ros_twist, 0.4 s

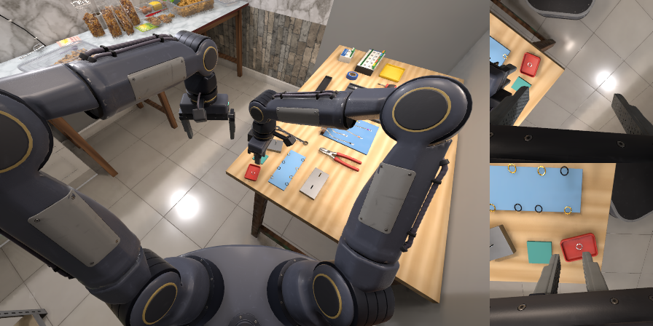R 459 -45 103, 1 0 -100, -89 46 -1, 29. L 433 106 248, 0 0 -100, 0 100 0, 110. Camera 45 2 660, 57 1 -82, 2 -100 0

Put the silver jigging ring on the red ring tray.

right_twist: {linear: {x: 0.006, y: -0.036, z: 0.046}, angular: {x: 0.00, y: 0.00, z: 0.00}}
right_gripper: {position: 0.062}
left_twist: {linear: {x: 0.000, y: 0.000, z: 0.000}, angular: {x: 0.00, y: 0.00, z: 0.00}}
left_gripper: {position: 0.110}
